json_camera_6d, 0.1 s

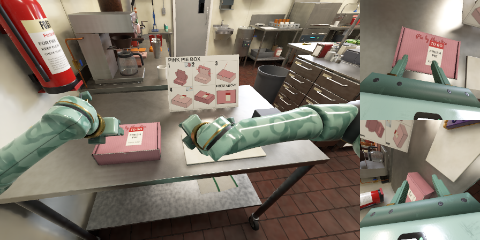R 28 44 498, -26 3 97, 59 79 13, 60. L -242 46 503, -7 24 97, 99 -6 9, 60. Base. Head -5 40. Camera 1408, 0 -76 -64
{"right": {"position": [0.028, 0.044, 0.498], "rotation": [0.763, -0.608, 0.219, 0.594, 0.793, 0.135], "gripper": 0.060}, "left": {"position": [-0.242, 0.046, 0.503], "rotation": [-0.083, -0.970, 0.230, 0.994, -0.063, 0.090], "gripper": 0.060}, "base": [0.000, 0.000, 0.000], "head": [-0.079, 0.699]}

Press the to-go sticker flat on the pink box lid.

{"right": {"position": [0.039, 0.033, 0.488], "rotation": [0.706, -0.676, 0.212, 0.676, 0.732, 0.082], "gripper": 0.060}, "left": {"position": [-0.282, 0.037, 0.478], "rotation": [-0.071, -0.974, 0.213, 0.995, -0.053, 0.088], "gripper": 0.060}, "base": [0.000, 0.000, 0.000], "head": [-0.078, 0.699]}
